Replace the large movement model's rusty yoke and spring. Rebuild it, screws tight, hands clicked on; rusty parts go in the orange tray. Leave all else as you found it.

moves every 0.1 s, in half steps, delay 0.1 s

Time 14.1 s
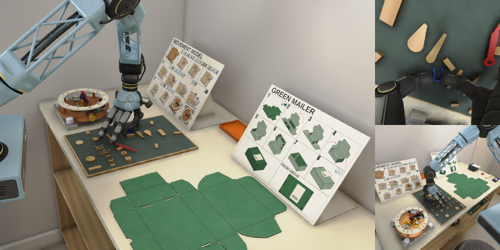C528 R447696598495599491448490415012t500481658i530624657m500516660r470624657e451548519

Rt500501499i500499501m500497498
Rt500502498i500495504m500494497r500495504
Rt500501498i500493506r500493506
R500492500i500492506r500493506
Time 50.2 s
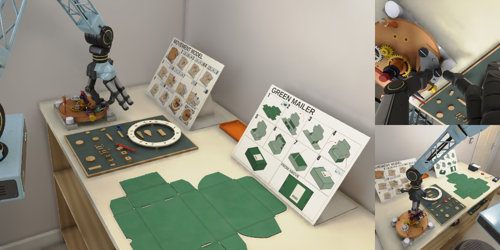C528 R417678628499600501588501453022t500477676i530609670m500522678r470617663e379528554

R500500500500606500500
R500500500500576500500t500504500m500495500
R499500502500534500500t500502500m500498499
R500502500500478500500t500506498i500503497m500488495r500497503
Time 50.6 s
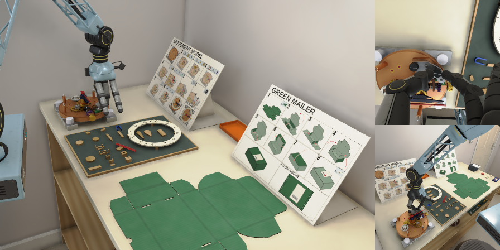C528 R417678628499600501544501410015t500481676i530619662m500519679r470624657e372530556

R500502500500430500500t500512495i500499500m500477490r500494505
R501502498501400498500t500516493i500496504m500471487r500493506
R498500499501390498500t500512495i500495504m500479491r500492506
R498502499500390500500t500509496m500485494r500492506
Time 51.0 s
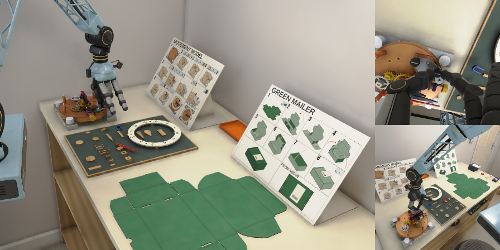C528 R417679628500600501581501441010t500482675i530615665m500516677r470619662e379528554

R498504499500392500500t500504499i500499501m500492497r500492506
R498508499500392500500t500498501i500502498m500497500r500494504
R496508498500392500500t500498502i500503497m500496499r500497502
R496508498500396500500i500503497r500499500
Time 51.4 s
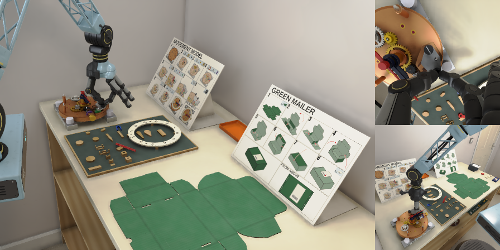C528 R417678628500600501599500514000t500489672i530613667m500512676r470610668e388527550

R496506498499430502500t500496502i500505496m500498500r500504497
R498506499499474502500t500490503m500505501r500510493
R498506499499532502500t500487503i500513490m500510502r500512491
R497506497500578500500t500486503m500511502r500511492
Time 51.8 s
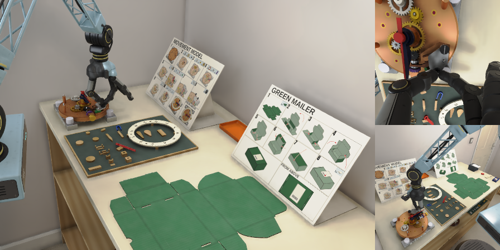C528 R417678628500600501587500550001t500488672i530613667m500512676r470616664e391528549

R496506498500606500500t500485504m500510502r500507494
R498502499500610500500t500490502i500505496m500504501
R502498501499610502500t500497501i500505496
R500498500499608502500t500501500i500503497
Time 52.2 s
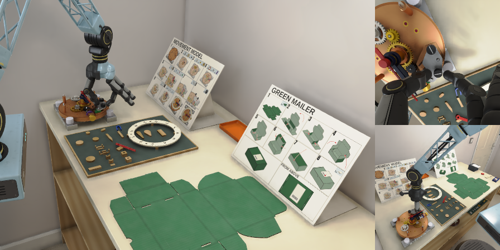C528 R416679628500600501598500482027t500473676i530622659m500523678r470624657e382528552

R500500500500608500500t500504500m500497500
R500500500500606500500t500507500m500494500
R502500501500598500500
R502500501500562500500t500506500m500494500
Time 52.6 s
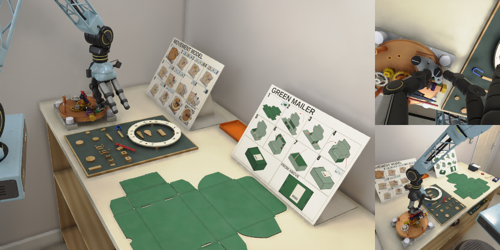C528 R417678628499600501559501419019t500477676i530621660m500520678r470624657e374529556

R500502500498514499500t500506500m500499500
R500502500498456499500t500503499i500503497m500494498r500499501
R500502500500414500500t500508497i500500499m500485494r500495504
R499502497500394500500t500513494i500497503m500475489r500493506
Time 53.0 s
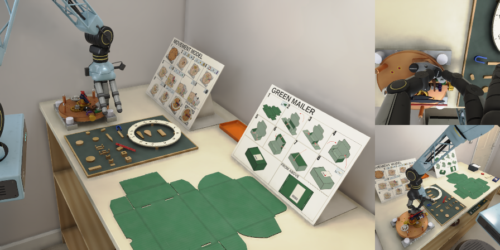C528 R417679628500600500560500420014t500481676i530621660m500519679r470624657e376529555

R499500497501390498500t500516492i500494505m500471486r500492506
R498502499501390498500t500516493i500494505m500475489r500492506
R499502497500390500500t500511496m500481493r500492506
R499502497499392502500t500507498i500497502m500487496r500492505
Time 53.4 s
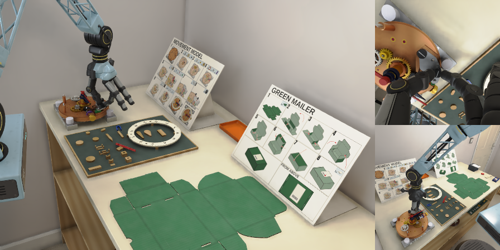C528 R417679628500600501599500484010t500483675i530614666m500517678r470615664e384528552

R499502497499392502500t500503499i500501499m500492498r500494504
R501502498500408500500t500502499m500495498r500498501
R501502498500448500500t500501499i500501499m500498499r500504498
R499500497500482500500t500501500m500500499
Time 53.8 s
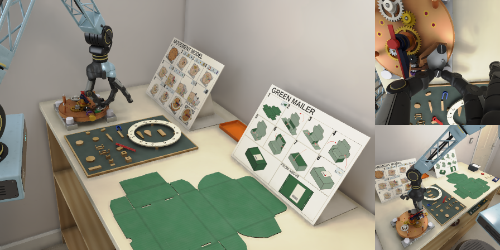C528 R417678628500600501587500550013t500482676i530614666m500517678r470609668e392528549

Rt500500499i500499501
R501500498t500499500m500500499r500501499
Rm500501500
Rt500495500m500503500
